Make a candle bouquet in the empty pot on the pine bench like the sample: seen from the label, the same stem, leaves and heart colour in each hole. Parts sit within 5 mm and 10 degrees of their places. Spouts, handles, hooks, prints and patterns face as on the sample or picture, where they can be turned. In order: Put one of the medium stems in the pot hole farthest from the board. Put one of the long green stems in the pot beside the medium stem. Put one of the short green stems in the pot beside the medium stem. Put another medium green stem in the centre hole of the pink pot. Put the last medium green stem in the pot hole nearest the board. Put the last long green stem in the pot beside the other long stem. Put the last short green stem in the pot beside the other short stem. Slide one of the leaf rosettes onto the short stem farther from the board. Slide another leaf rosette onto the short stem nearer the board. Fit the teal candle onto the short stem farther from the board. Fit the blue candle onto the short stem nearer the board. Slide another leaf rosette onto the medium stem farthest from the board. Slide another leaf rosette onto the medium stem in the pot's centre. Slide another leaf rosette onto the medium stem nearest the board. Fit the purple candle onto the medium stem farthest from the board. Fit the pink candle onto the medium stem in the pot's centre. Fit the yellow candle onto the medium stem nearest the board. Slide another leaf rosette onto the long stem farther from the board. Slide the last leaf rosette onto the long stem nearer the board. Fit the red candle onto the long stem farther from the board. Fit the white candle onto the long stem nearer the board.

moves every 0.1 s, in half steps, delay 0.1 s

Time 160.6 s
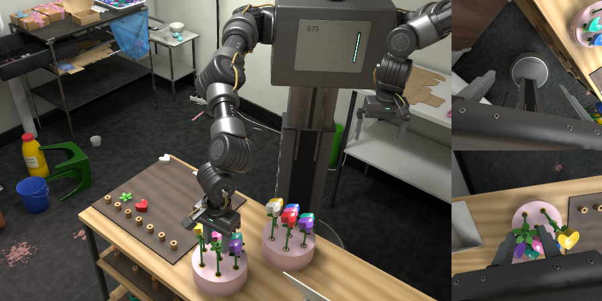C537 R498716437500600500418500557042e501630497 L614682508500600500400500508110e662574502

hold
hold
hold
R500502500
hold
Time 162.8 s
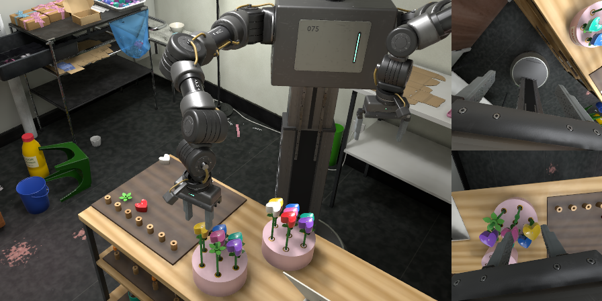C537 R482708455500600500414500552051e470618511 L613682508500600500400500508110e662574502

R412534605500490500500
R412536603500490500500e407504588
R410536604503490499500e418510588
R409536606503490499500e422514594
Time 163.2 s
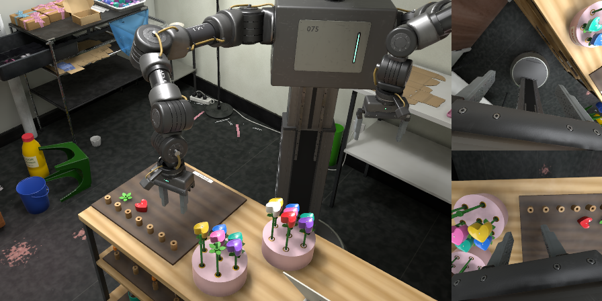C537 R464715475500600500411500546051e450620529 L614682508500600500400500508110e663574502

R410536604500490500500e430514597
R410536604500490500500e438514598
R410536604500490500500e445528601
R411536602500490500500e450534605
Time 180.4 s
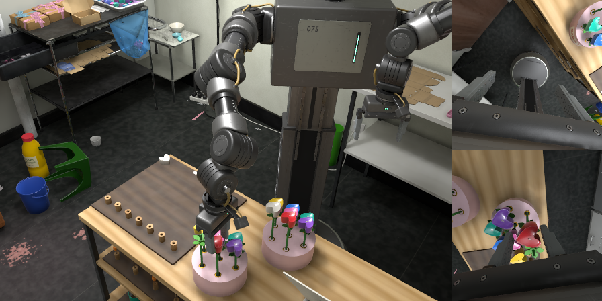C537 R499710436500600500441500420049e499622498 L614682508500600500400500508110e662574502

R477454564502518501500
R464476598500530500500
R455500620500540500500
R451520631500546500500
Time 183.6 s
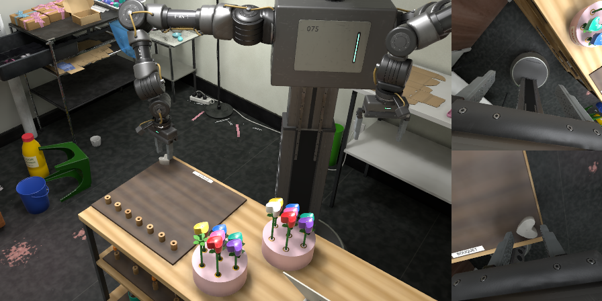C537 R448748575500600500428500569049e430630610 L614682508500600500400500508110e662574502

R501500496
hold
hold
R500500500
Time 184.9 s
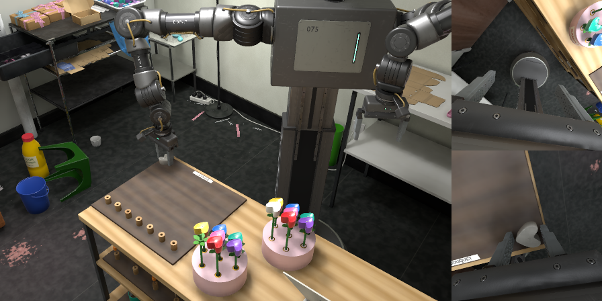C537 R448755574500600500428500570049e428632602 L614682508500600500400500508110e662574502

R500498500500500500482
hold
R500500500
hold
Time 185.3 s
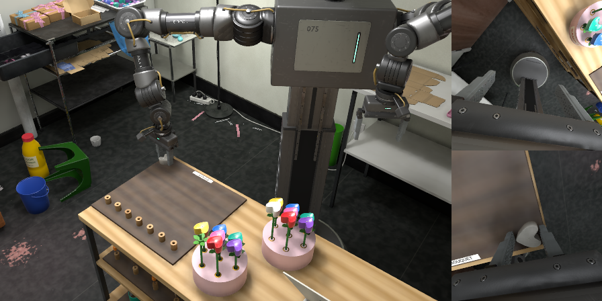C537 R448755574500600500428500570037e428631602 L614682508500600500400500508110e662574502

hold
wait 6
R501500503
hold
hold
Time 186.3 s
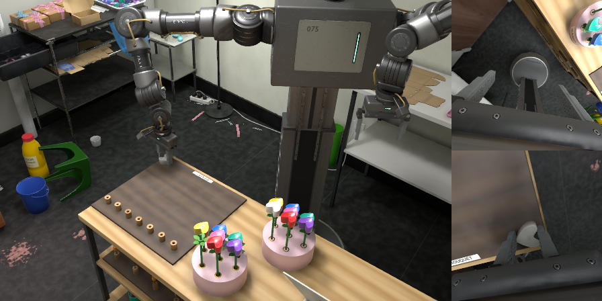C537 R448755575500600500428500570037e429631602 L614682508500600500400500508110e662574502

R500500500
hold
R500492500
R501474498
R505448487500496500500
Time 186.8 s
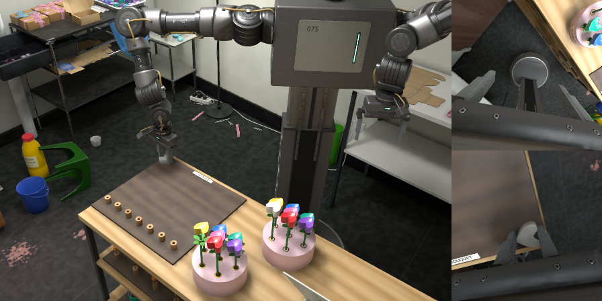C537 R448753575500600500428500569037e429631604 L614682508500600500400500508110e662574502

R511420466500490500500
R520408439500480500500
R527412410502468501500
R532428386502458501500
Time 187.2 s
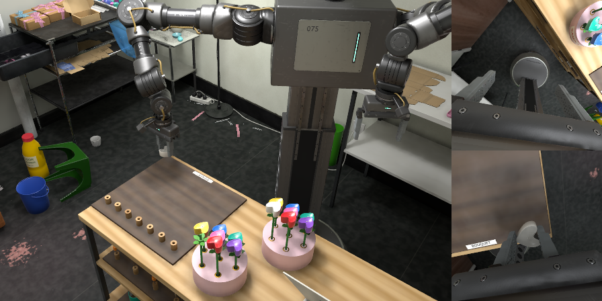C537 R452737564500600499420500560037e429628607 L614682508500600500400500508110e662574502

R535444372502452501500
R538456369500450500500
R542462366500448500500
R541464368500450500500
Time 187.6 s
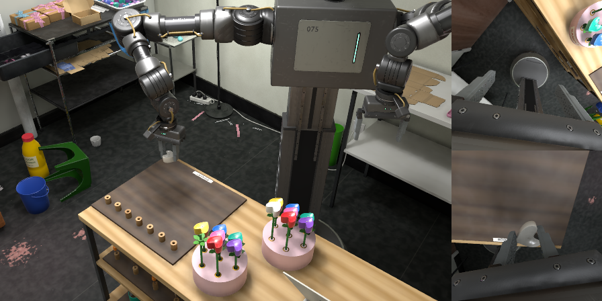C537 R459727539500600500405500530037e428633585 L613682508500600500400500508110e662574502

R541464368500450500500e518504365
R542464366500448500500e526488366
R542462366500448500500e536468364
R540464370500450500500e546452370 Le498500499
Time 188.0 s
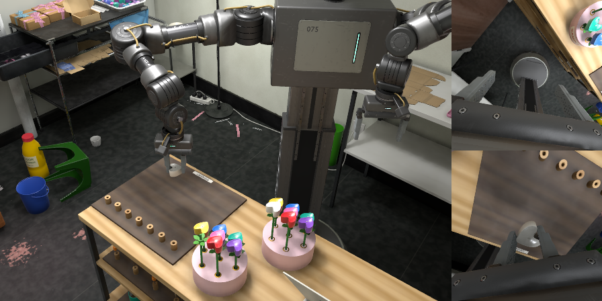C537 R467720513500600500400500496037e433632558 L614682508500600500400500508110e663574502

R538462369500450500500e554442377
R538464369499448502500e563444383
R538464369497450501500e573452391
R541464368498450499500
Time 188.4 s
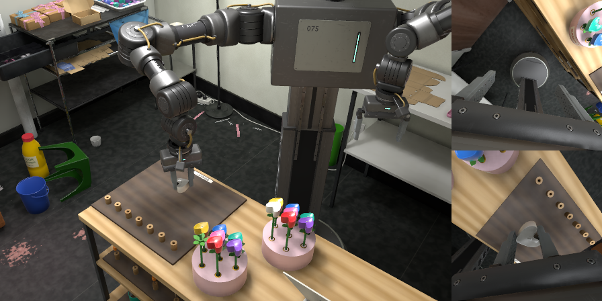C537 R475713488500600500408500462037e445621535 L614682508500600500400500508110e662574502

R538464369500450500500
R541464368500448500500
R539470367500448500500
R537478377498452499500
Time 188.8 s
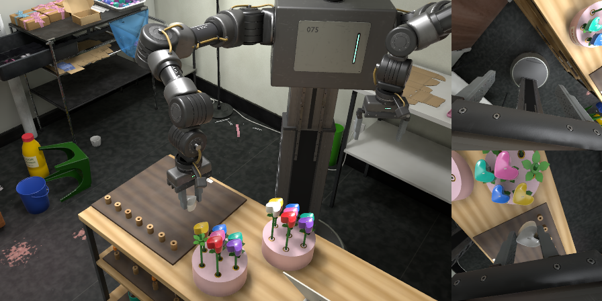C537 R482706462500600501426501433037e464616516 L614682508500600500400500508110e663574502

R531490392497460501500
R523504419497470501500
R513516449499482502500
R505518476
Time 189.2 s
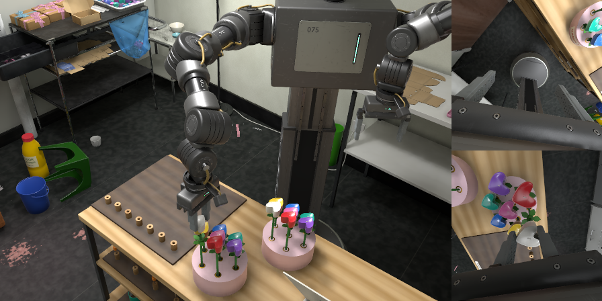C537 R488705445500600500442500418037e483618504 L614682508500600500400500508110e663574502

hold
hold
hold
hold
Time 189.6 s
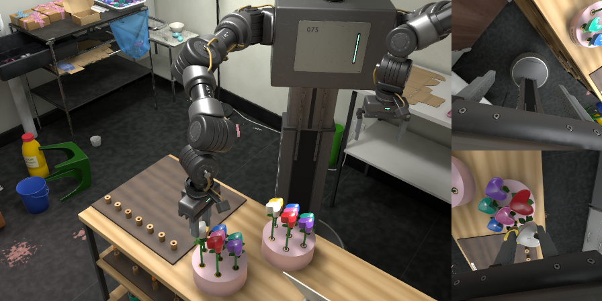C537 R488707444499600500443500418037e485620503 L613682508500600500400500508110e663574502

R500508500
R500514500
R500520500
R500522500
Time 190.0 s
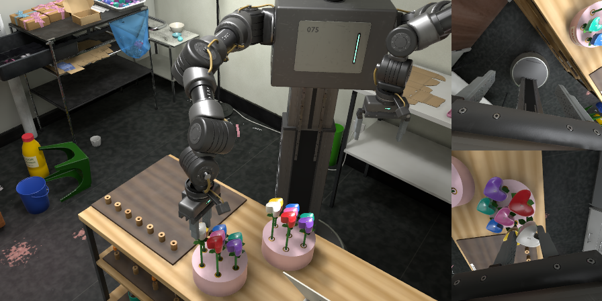C537 R488709443499600500443500418037e485621503 L614682508500600500400500508110e663574502

R499526502
R501526503
R500520500
R500512500
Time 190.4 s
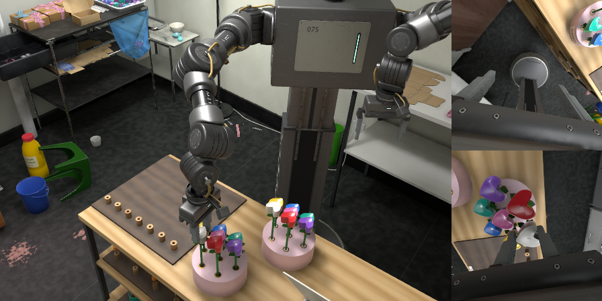C537 R488712444499600500443499418037e486623502 L614682508500600500400500508110e663574502

R498512499501500498500
hold
R497512501
R499512502500500500490
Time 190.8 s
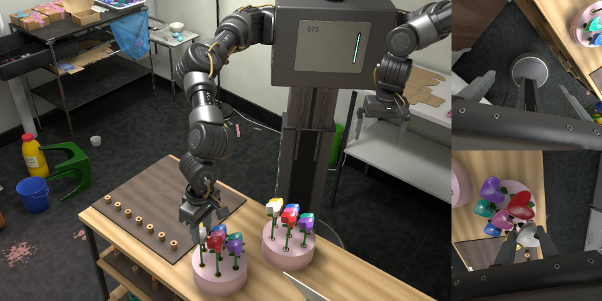C537 R488712444500600500443500418037e485623502 L614682508500600500400500508110e663574502

R499508502
R498504499502500501512
R498502499
hold
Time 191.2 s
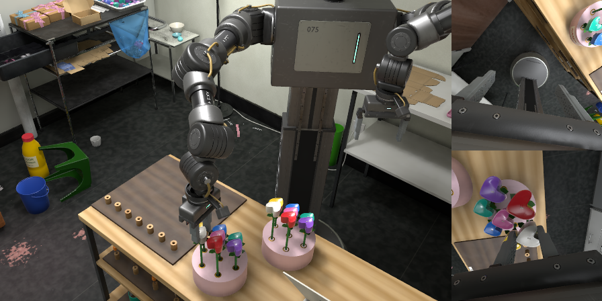C537 R488712443500600500443500418037e486623502 L614682508500600500400500508110e663574502

hold
hold
hold
hold
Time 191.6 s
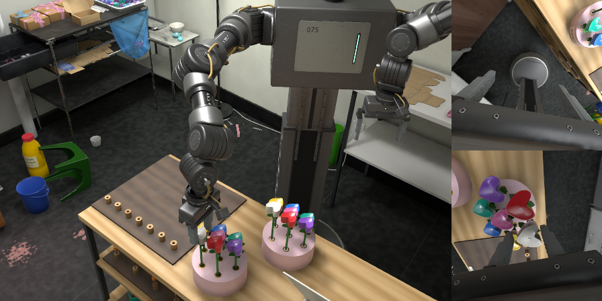C537 R488712444500600500443500418049e486623502 L614682508500600500400500508110e663574502

R500496500
R500484500
R500464500
R500434500
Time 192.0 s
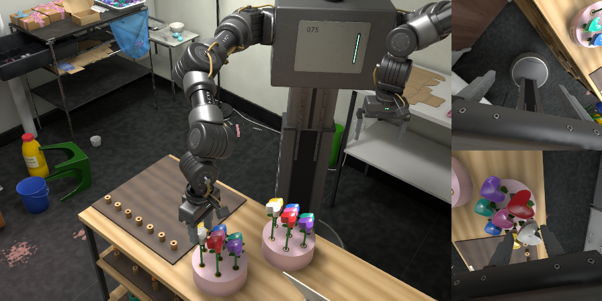C537 R488709443500600500443500418049e485621503 L614682508500600500400500508110e663574502

R501410503
R505394508
R511394517
R520408531e478422530
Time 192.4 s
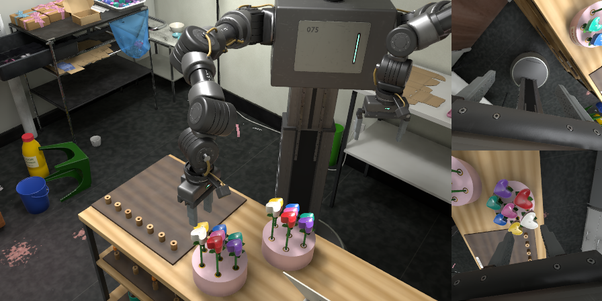C537 R489691445500600500443500418049e484609505 L614682508500600500400500508110e663574502

R528432543e471428536
R526456542e476446529
R519476533
R511490517
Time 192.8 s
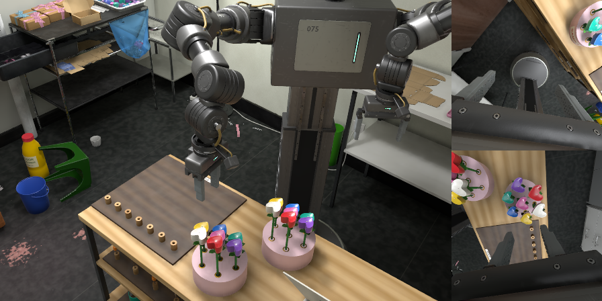C537 R493680453499600500443500418049e479598511 L614682508500600500400500508110e662574502

hold
hold
hold
hold
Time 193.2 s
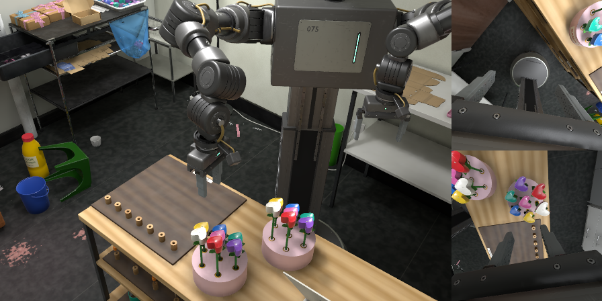C537 R494680453500600500443500418049e478598511 L614682508500600500400500508110e662574502

hold
hold
hold
hold
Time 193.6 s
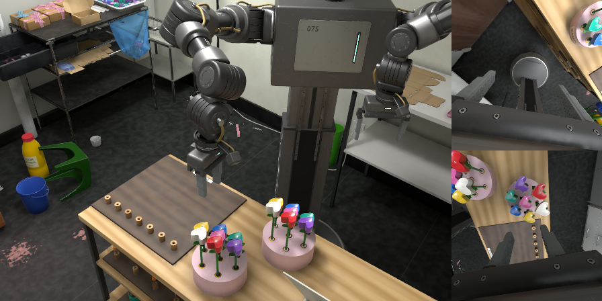C537 R494680453500600500443500418049e478598511 L614682508500600500400500508110e662574502

hold
hold
hold
hold
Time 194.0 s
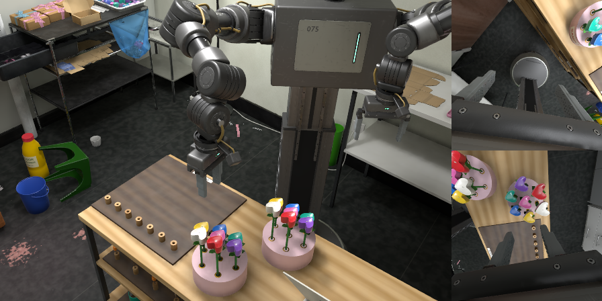C537 R494680453500600500443500418049e478598511 L614682508500600500400500508110e662574502

hold
hold
hold
hold
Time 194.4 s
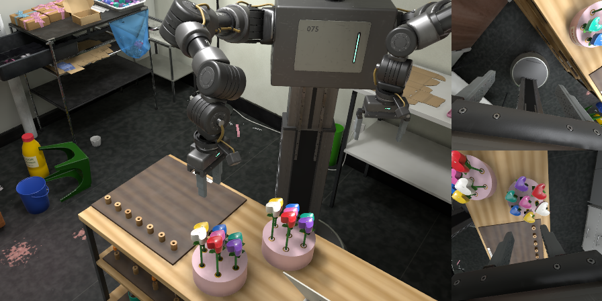C537 R494680453500600500443500418049e479598511 L614682508500600500400500508110e662574502

done
